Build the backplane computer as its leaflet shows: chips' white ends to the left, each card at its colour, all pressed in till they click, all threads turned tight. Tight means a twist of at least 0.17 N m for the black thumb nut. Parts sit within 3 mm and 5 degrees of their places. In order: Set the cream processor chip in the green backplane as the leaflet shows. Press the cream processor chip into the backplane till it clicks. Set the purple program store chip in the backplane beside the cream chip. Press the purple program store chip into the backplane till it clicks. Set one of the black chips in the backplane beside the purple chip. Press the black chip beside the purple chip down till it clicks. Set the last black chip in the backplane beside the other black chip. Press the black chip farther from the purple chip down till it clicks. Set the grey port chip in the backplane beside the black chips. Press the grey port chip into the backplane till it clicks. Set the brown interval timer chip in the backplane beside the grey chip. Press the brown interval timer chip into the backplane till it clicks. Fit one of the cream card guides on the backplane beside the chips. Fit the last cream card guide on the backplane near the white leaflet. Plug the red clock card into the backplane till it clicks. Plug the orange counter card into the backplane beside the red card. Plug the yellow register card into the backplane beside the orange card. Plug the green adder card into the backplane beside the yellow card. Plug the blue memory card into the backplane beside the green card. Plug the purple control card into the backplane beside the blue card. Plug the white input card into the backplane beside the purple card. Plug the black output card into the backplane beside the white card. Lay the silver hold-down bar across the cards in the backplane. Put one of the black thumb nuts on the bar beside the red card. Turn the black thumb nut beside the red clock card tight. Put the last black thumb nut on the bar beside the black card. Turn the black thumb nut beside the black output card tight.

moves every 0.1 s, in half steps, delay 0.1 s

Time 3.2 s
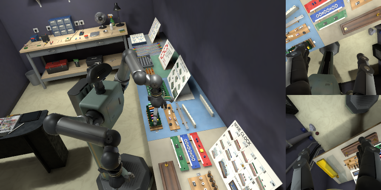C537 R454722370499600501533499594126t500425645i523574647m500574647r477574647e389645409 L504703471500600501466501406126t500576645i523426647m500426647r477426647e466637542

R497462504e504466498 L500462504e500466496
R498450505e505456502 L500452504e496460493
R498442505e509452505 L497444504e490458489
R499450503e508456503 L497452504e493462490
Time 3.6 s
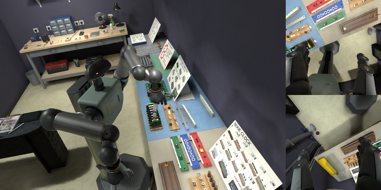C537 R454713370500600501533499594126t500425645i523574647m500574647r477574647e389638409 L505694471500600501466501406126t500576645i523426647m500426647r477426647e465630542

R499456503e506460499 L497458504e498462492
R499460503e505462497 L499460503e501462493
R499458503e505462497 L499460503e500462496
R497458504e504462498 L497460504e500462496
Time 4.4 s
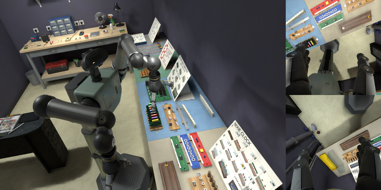C537 R454695370500600501533499594126t500425645i523574647m500574647r477574647e390620410 L504675471500600501466501406126t500576645i523426647m500426647r477426647e464612541

R497458504e506460499 L497460504e500462496
R497464504e502464495 L498468505e507464496
R497478504e502476490 L498480505e511474499
Re504490494
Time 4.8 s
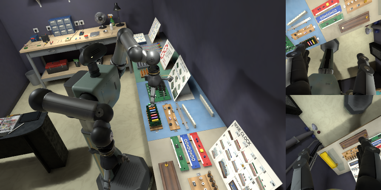C537 R454687369499600501533499594126t500425645i523574647m500574647r477574647e389611410 L504668471500600501466501406126t500576645i523426647m500426647r477426647e465604542

hold
L499498503
hold
hold
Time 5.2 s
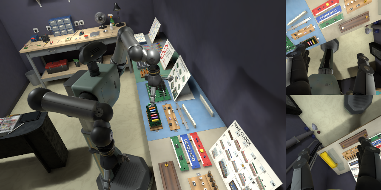C537 R454687369499600501533499594126t500425645i523574647m500574647r477574647e389610409 L505668471500600501466501406126t500576645i523426647m500426647r477426647e466602542

L499500516500494500500t500497500i500503500m500503500r500503500
L503508530500488500500t500494500i500506500m500506500r500506500
R500498504 L508532547500478500500t500491500i500509500m500509500r500509500
L512558561500470500500t500489500i500510500m500510500r500510500e566508566
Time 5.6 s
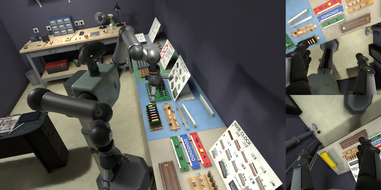C537 R454687369500600501533499594126t500425645i523574647m500574647r477574647e389610409 L505669474500600501472501404123t500572645i523431647m500431647r477431647e468602545

L513570567500466500500t500490500i500511500m500511500r500511500e567512572
L512572570500466500500t500492500i500511500m500511500r500511500e566520570
L510570566500466500500t500494500i500511500m500511500r500511500e562528563
L510572566500466500500t500494500i500511500m500511500r500511500e558532558
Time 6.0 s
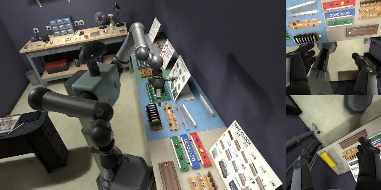C537 R454687370499600501533499594126t500425645i523574647m500574647r477574647e389610409 L508685489500600501497501400100t500561646i523444647m500444647r477444647e482604561

L510574566500466500500t500494500i500511500m500511500r500511500
L511572568500466500500t500493500i500511500m500511500r500511500
L512574570500466500500t500492499i500511500m500511500r500511500
L512574570500466500500t500491499i500512500m500512500r500512500
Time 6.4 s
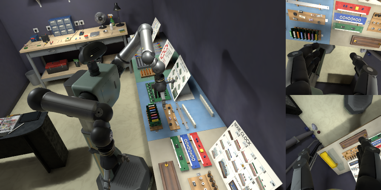C537 R454687369500600501533499594126t500425645i523574647m500574647r477574647e389610409 L511701502499600501523501403081t500555646i523456647m500456647r477456647e494611574

L513572567500466500500t500490500i500512500m500512500r500512500
L511572568500466500500t500490500i500512500m500512500r500512500
L512572565502466499500t500490500i500512500m500512500r500512500
L512572565502466499500t500490500i500512500m500512500r500512500
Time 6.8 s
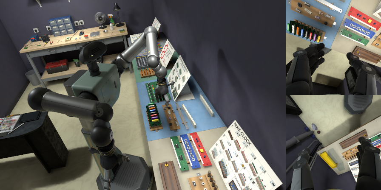C537 R454687370499600501533499594126t500425645i523574647m500574647r477574647e389610409 L513717517499600500547501412057t500544645i523470647m500470647r477470647e502621587

L511574568500466500500t500489500i500506500m500506500r500506500
L512572570500466500500t500489500i500505500m500505500r500505500
L514572569500466500500t500488500
L513574567500466500500t500487500
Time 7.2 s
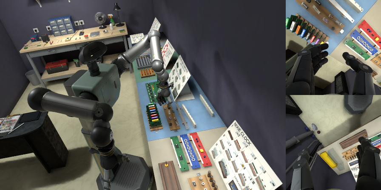C537 R454687369500600501533499594126t500425645i523574647m500574647r477574647e389610409 L516734531499600501568502427037t500533645i523479647m500479647r477479647e507631597

L511574568500464500500t500495499i500504499m500504499r500504499
L513574567500464500500t500484495i500509497m500509497r500509497
L512572565500466500500t500498500i500501500m500501500r500501500
L513572567499466498500t500497499i500499500m500499500r500499500e500570554
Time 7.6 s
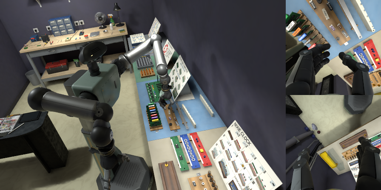C537 R454687370500600501533499594126t500425645i523574647m500574647r477574647e389610409 L519750545498600501585502447019t500521644i523484645m500484645r477484645e509643609

L513572567499466498500t500502501i500496501m500496501r500496501e495576558
L511574568500466500500t500501501e491572554
L513574567500466500500t500500501e485568552
L512572565500466500500e481572547
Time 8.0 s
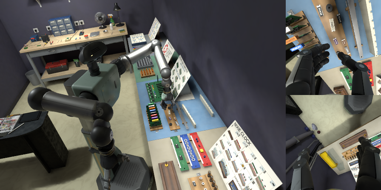C537 R454687370499600501533499594126t500425645i523574647m500574647r477574647e389610409 L522766559498600500595502470022t500521644i523481646m500481646r477481646e508658621

L510572566500466500500e477564545
L510568562500468500500e479548535
L508558543499478498500
L503544521499490498500
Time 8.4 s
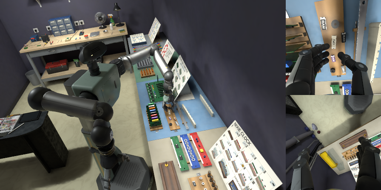C537 R454687370499600501533499594126t500425645i523574647m500574647r477574647e389610409 L524782573497600500600503494022t500521645i523481646m500481646r477481646e503671631

L501524506
L498506501
hold
hold
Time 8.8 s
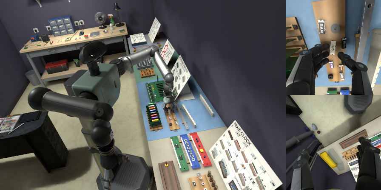C537 R454687370499600501533499594126t500425645i523574647m500574647r477574647e389610409 L525787574498600500600502496022t500521645i523481646m500481646r477481646e503674632

hold
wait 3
L497498499
hold
hold
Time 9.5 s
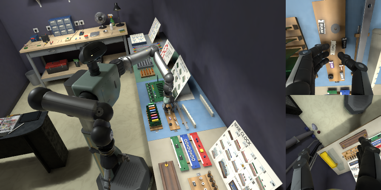C537 R454687370499600501533499594126t500425645i523574647m500574647r477574647e389610409 L525786574498600499600502496022t500521645i523481646m500481646r477481646e502674632

L498498501
hold
L496506502
L496522504e502520495
L496532504e502532495
L497532504500500500500
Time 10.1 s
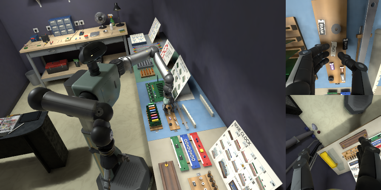C537 R454687370499600501533499594126t500425645i523574647m500574647r477574647e389610409 L524790574498600500600502496022t500521645i523481646m500481646r477481646e503675632

L498522501t500497500i500503500m500503500r500503500
L498510501t500495500i500504500m500504500r500504500
Li500504500m500504500r500504500
L496504500t500498500i500501500m500501500r500501500
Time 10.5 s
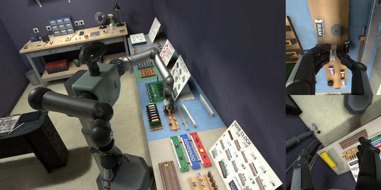C537 R454687370499600501533499594126t500425645i523574647m500574647r477574647e389610409 L524793574498600500600502496018t500519645i523484646m500484646r477484646e503679631

Lt500496499i500502500m500502500r500502500
L496504502501500502500t500490497i500505499m500505499r500505499
Lt500484493i500508497m500508497r500508497
Lt500485493i500508497m500508497
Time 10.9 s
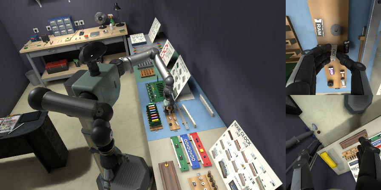C537 R454687370499600501533499594126t500425645i523574647m500574647r477574647e389610409 L525793574499600500600501496011t500515644i523486646m500486646r477486646e503679631

Lt500486494i500508497m500508497r500508497
L495492503
L495472503
L493444508500494500500
L487420520500484500500
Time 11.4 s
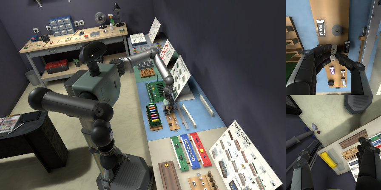C537 R454687370499600501533499594126t500425645i523574647m500574647r477574647e389610409 L524791575498600500600502496009t500514643i523487646m500487646r477487646e503678632

L475418539500466500500
L460434564500446500500
L452462579500434500500
L450486583500432500500
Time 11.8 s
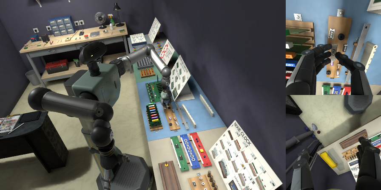C537 R454687370499600501533499594126t500425645i523574647m500574647r477574647e389610409 L519776583498600500598502521009t500514643i523487646m500487646r477487646e492674643

L449502586500430500500
L450508583498430501500
L453508581498430501500
L452508584500428500500
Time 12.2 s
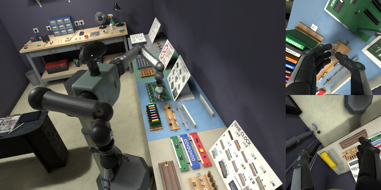C537 R454687370499600501533499594126t500425645i523574647m500574647r477574647e389610409 L508775600499600498574502567009t500514643i523487646m500487646r477487646e471677657

L453508586501430502500
L459506585501432502500
L461506588500428500500e408492517
L463508587502430499500e410494511
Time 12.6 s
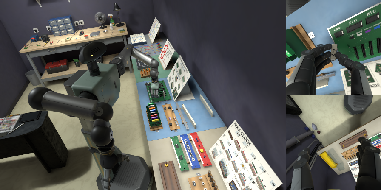C537 R454687370499600501533499594126t500425645i523574647m500574647r477574647e389610409 L499776618499600498530502595009t500514643i523487646m500487646r477487646e448678664

L464508589502430499500
L467506588500430500500
L470508588500430500500
L473508589500430500500e442506495
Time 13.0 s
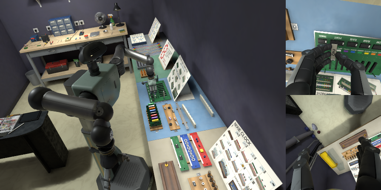C537 R454687370499600501533499594126t500425645i523574647m500574647r477574647e390610409 L492778638500600498477502597009t500514643i523487646m500487646r477487646e430677666

L476508592500430500500e448510494
L479506593500430500500e462508494
L482506594502430499500e473506495
L483506593502430499500e485510496
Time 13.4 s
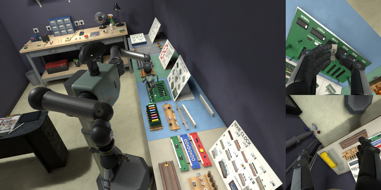C537 R454687370499600501533499594126t500425645i523574647m500574647r477574647e390610409 L487780657501600498431502572009t500514643i523487646m500487646r477487646e419679664

L487508591500430500500e492514497
L487508591499430498500
L485508592500432500500
L485506592502434499500
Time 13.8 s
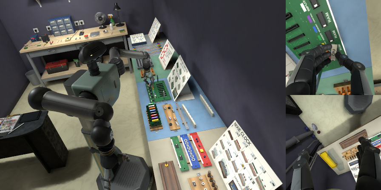C537 R454687370499600501533499594126t500425645i523574647m500574647r477574647e390610409 L484782678502600499404502526009t500514643i523487646m500487646r477487646e417681664

L490512574502446499500
L494524541502468499500e511520499
L496524515502486499500
L496512504
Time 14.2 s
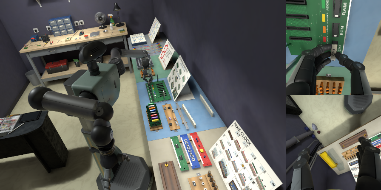C537 R454687370499600501533499594126t500425645i523574647m500574647r477574647e390610409 L482786693502600501401502488009t500514643i523487646m500487646r477487646e420684664

hold
hold
hold
hold
